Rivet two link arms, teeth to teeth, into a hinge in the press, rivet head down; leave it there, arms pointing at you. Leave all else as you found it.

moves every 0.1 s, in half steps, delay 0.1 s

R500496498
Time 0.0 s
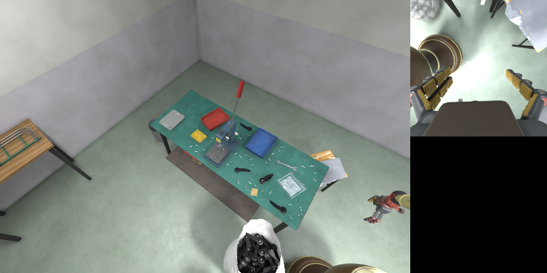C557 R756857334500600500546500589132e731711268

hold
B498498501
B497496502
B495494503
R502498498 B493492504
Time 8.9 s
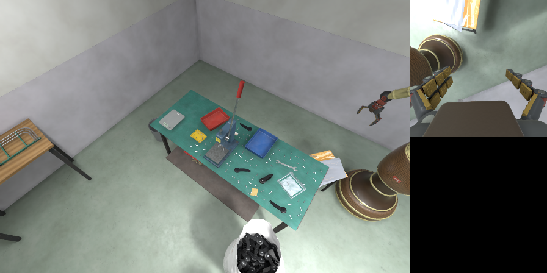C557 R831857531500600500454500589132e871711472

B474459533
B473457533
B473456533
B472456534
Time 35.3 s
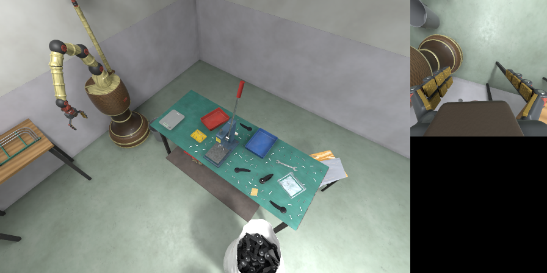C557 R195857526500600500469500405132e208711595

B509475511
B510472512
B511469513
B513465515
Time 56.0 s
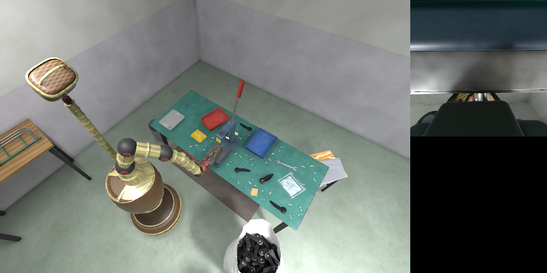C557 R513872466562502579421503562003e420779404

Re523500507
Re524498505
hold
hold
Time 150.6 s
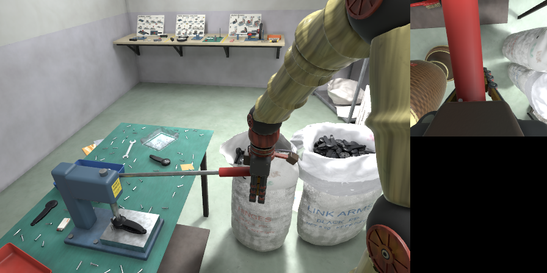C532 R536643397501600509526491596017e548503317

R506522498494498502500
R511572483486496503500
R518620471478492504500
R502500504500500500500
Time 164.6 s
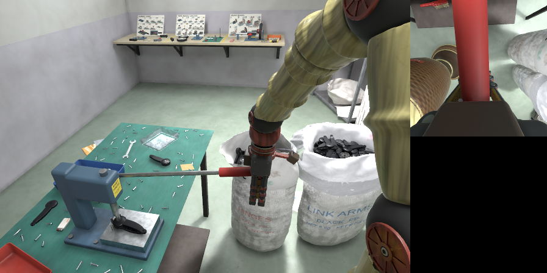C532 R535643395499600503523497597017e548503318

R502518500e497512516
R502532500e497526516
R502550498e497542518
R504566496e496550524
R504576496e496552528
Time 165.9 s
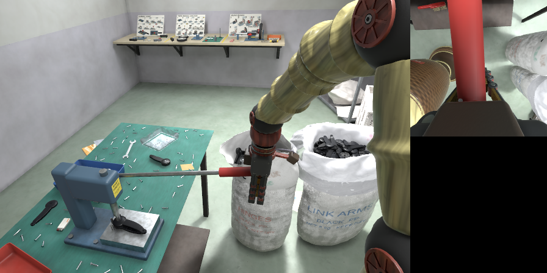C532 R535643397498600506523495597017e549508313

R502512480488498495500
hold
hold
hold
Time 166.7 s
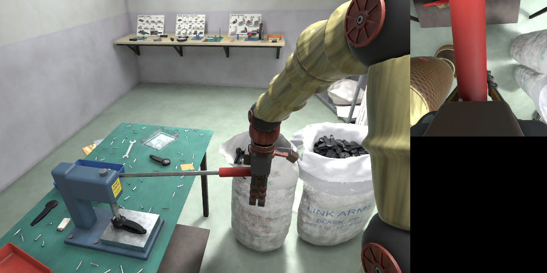C532 R535644395499600499523501597017e549509317

hold
hold
hold
R504510498
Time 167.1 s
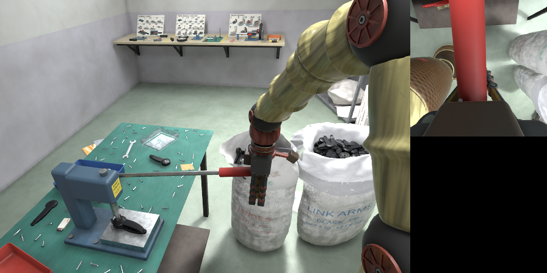C532 R535643395498600501523499597017e549509315

R504512494496500498500
R503512488496500496500
hold
hold
hold
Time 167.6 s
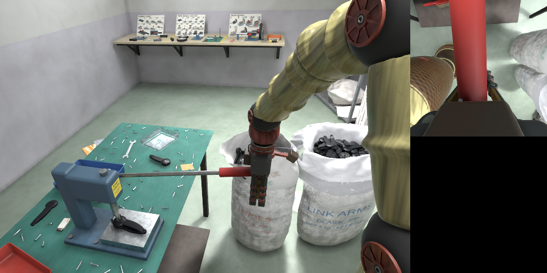C532 R535643395500600499523501597017e549509315

hold
R511574491
R521626488
R502502500500500500500
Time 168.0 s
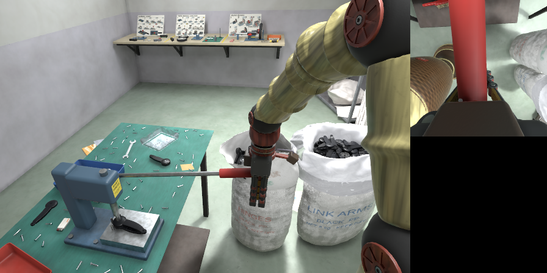C532 R535643395500600500523500597017e549509316

hold
R502510502
hold
hold
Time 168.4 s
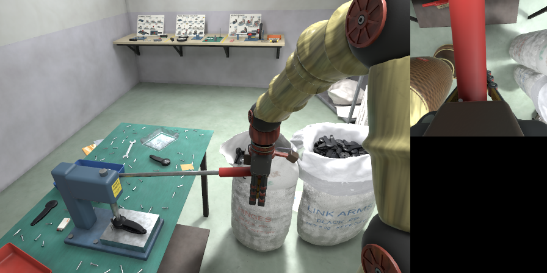C532 R535643395499600501523499597017e549509315

R514568495498482500500
R523618492498468500500
R502500504500500500500
hold
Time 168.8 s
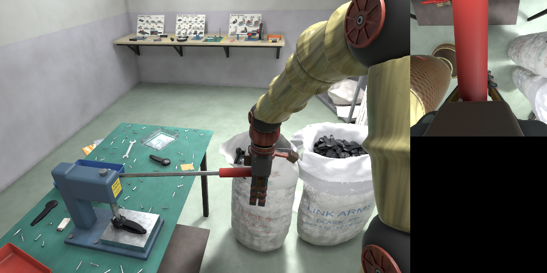C532 R535644395499600502520499598017e549509316

hold
R504510500
hold
hold
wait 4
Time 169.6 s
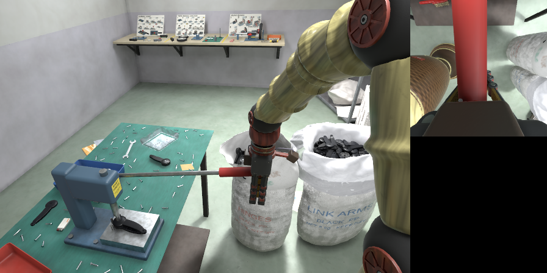C532 R535643396500600504520496598017e549508314

hold
R501512490492502501500
R499512484488506501500
R499512484
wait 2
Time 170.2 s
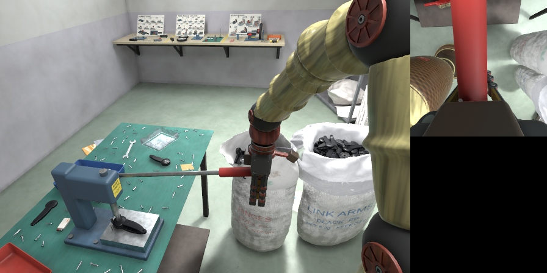C532 R535643395499600499522501598017e549509315

hold
R513584489502502496500
R523632484504502496500
R500502502500500500500
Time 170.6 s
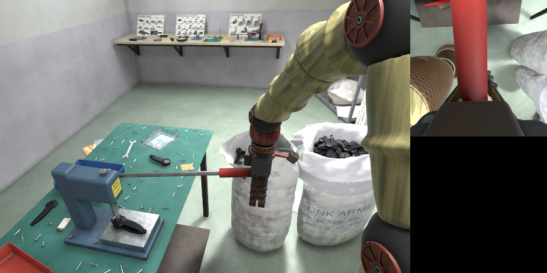C532 R535645395499600500522500598017e549509316

hold
R502510502
hold
hold
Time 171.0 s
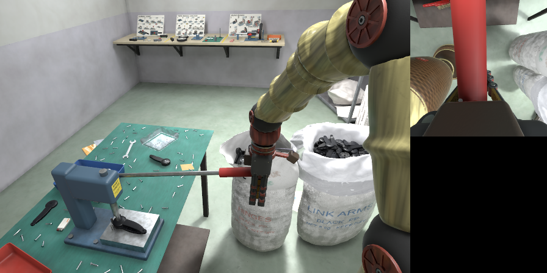C532 R535643395498600501522499598017e549509315

R517592491496500498500
R527646482496502496500
R502504502500500500500
hold
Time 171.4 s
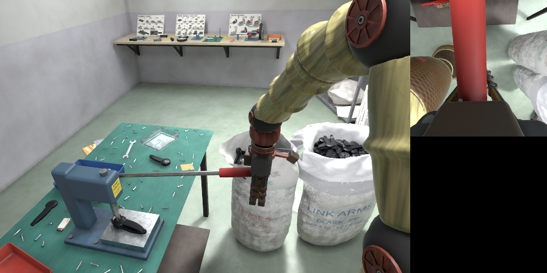C532 R535644395499600501522499598017e549509316

hold
hold
hold
R519602488494500500500
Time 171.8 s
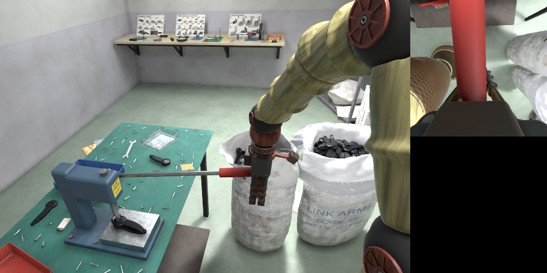C532 R535644396499600503522497598017e549509314

R528664478490502499500
R502504504500500500500
hold
hold
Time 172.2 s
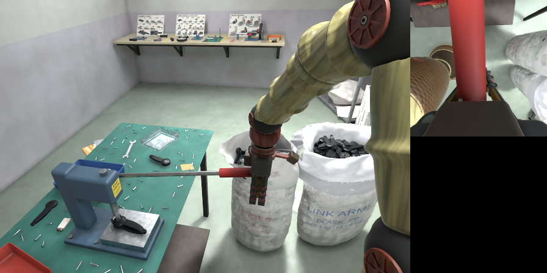C532 R535644396499600505522495597017e549509314

hold
hold
R519612485490500501500
R530680472484502499500
R502504504500500500500
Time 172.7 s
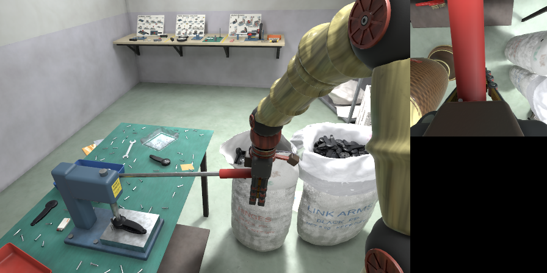C532 R536645397499600507522494597017e549509315

hold
hold
hold
hold
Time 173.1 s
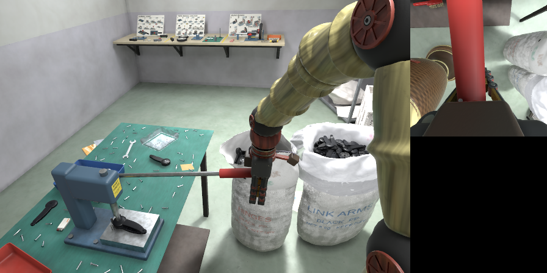C532 R535644397499600508522492597017e549508313

R519612485488500501500
R530680470480502500500
R502504504500500500500
R502506506
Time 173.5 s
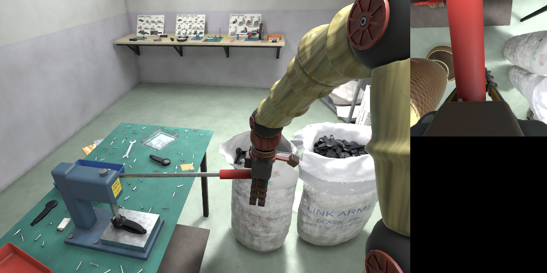C532 R536645397499600508522492597017e549509315

hold
hold
hold
R519612483486500501500
R527680466476500500500
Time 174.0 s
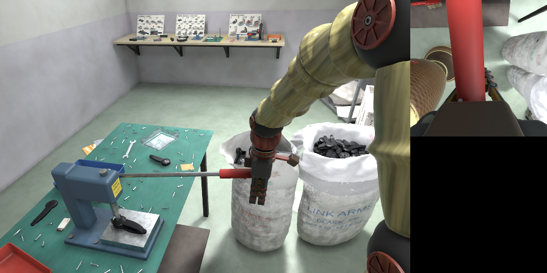C532 R536645398499600510522491597017e549508313

R502504506500500500500
hold
hold
hold
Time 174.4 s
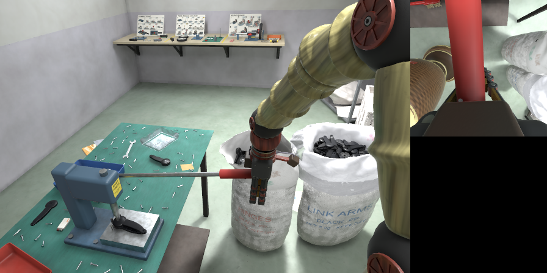C532 R536645398500599511522489597017e549509313

R502512502496500502500
R502512500
R501512488486500501500
R500512472474500500500
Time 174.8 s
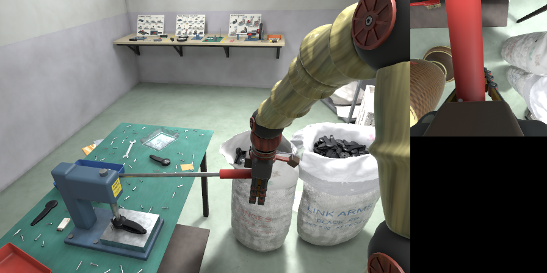C532 R536645398499599511522489597017e549508313

R498510474478500500500
hold
hold
hold
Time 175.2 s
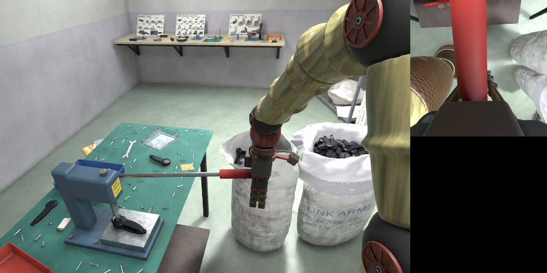C532 R535645395498600499522501598017e549509316

R517612489500502496500
R527680482500502494500
R502504502500500500500
hold
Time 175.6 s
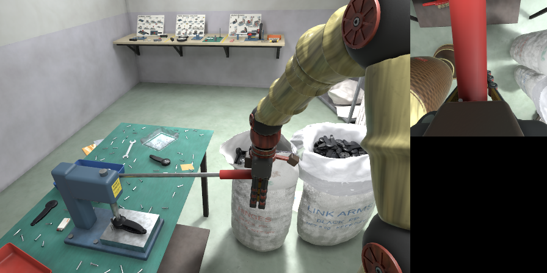C532 R536647395498600500522501597017e549510318

hold
hold
hold
R517612489496500498500
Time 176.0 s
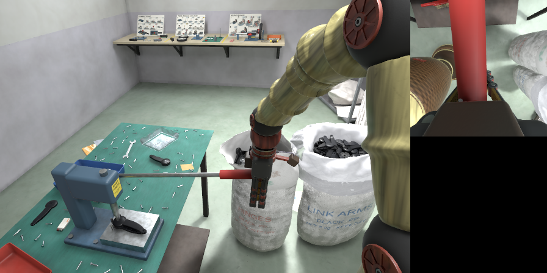C532 R535646395498600502522498597017e549509316

R529680480494500498500
R502506502500500500500
hold
hold
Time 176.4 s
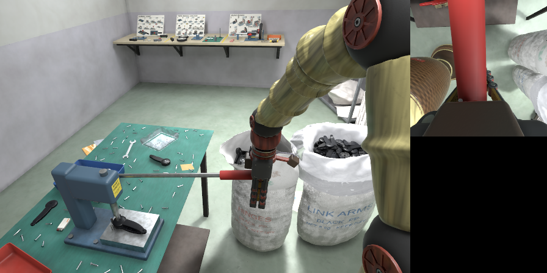C532 R536646396499600503522497597017e549509316

hold
hold
R519612487492500499500
R528680476488500499500
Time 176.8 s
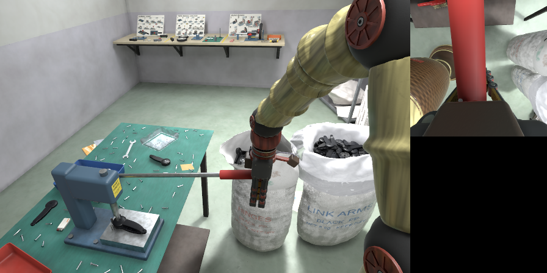C532 R536647396499600505522496597017e549509315

R502504504500500500500
hold
hold
hold
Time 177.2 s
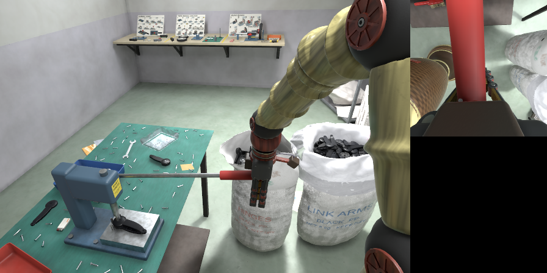C532 R536646397499600507522494597017e549509315

hold
R517612485488500501500
R526682472482500499500
R502504504500500500500
hold
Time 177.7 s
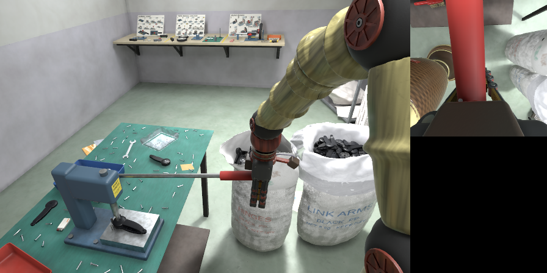C532 R536648396499600506523494597017e549509317

R502514504498500502500
hold
R504512502
R504518500
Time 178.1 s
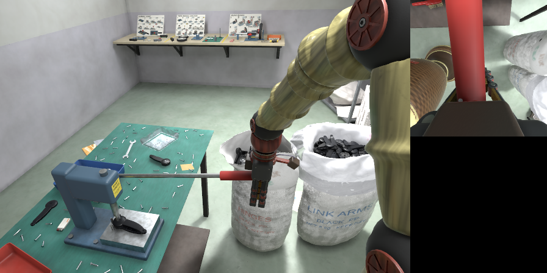C532 R536647397499600509523492597017e549509315

R515594487488500501500
R526680472480500500500
R502504504500500500500
hold
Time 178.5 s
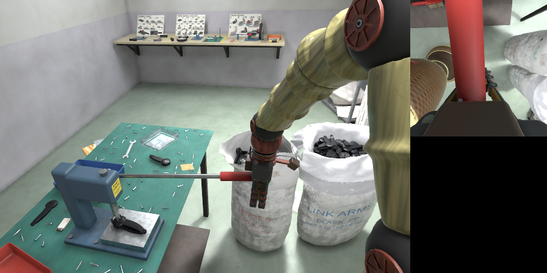C532 R536647397499600508523492597017e549509316

R502512502498500502500
hold
hold
R517612483486500499500
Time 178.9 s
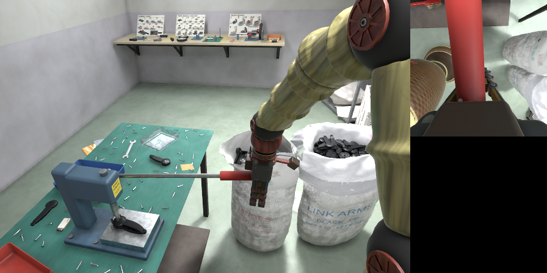C532 R536647397499600510523491597017e549509314

R526682468478500500500
R502504504500500500500
R502506506
hold
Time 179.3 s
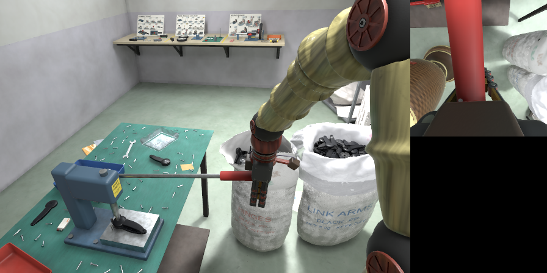C532 R536647398500599511523490597017e549509315

hold
hold
R517614483484500501500
R523682464474500500500
R502506504500500500500
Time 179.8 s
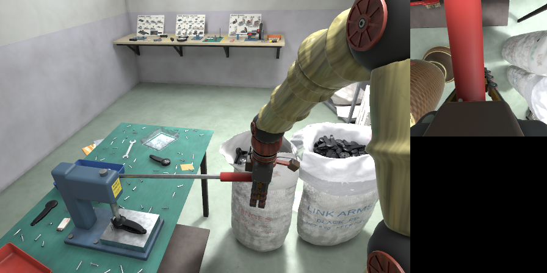C532 R536648398499599511523490597017e549509316

hold
hold
hold
hold
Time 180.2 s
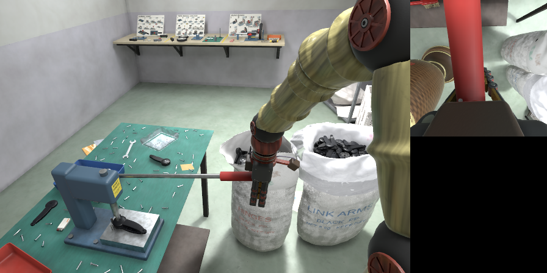C532 R536647398500599512523488597017e549509314

R501512484484500501500
R498512468472500500500
R498512474478500500500
hold
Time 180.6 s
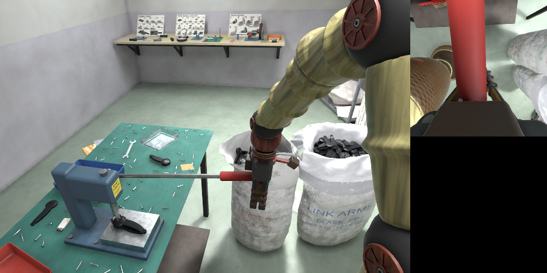C532 R536648395499600501523500597017e549509317

hold
R500510494
R502528494
R515622489500500494500
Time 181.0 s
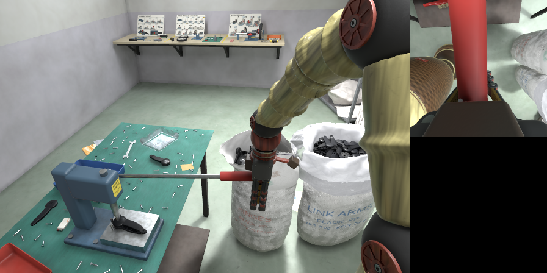C532 R536648394498600499523501597017e549510318

R525692482
R502508502500500500500
hold
R502512502
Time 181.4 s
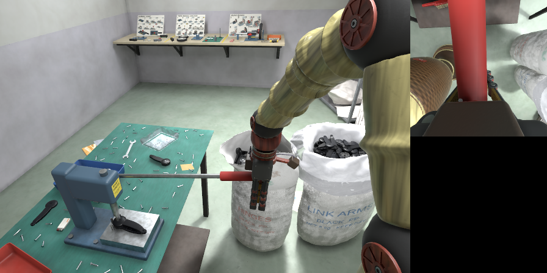C532 R536648395498600501523500597017e549510318

hold
hold
R519622490496500498500
R529696482494500496500
R502506502500500500500
